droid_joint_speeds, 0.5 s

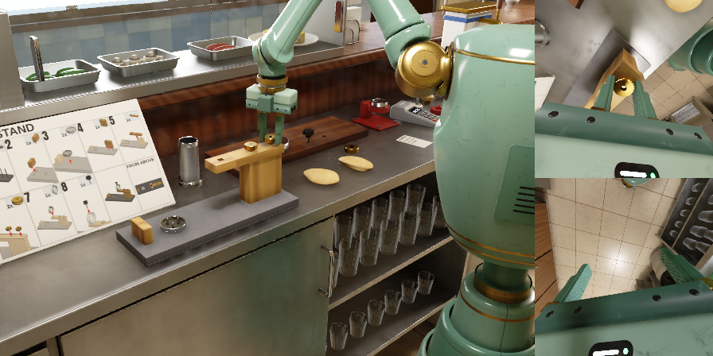R joints 4 137 5 126 154 -78 63, 335 -340 1183, 0 0 -100, 22 98 0, 110. L joints 154 26 90 126 40 46 -159, 66 570 1073, 0 1 -100, -23 -97 -1, 29. Torso joints 380. Base. Camera -1147 356 1557, 89 16 -43, 18 -98 1

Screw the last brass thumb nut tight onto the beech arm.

[0.00, 0.00, -0.01, 0.00, 0.00, 0.00, 0.00, 0.00, 0.00, 0.01, 0.00, 0.00, -0.02, 0.01, -0.01, 0.54, 0.000, 0.000, 0.000, 0.000]
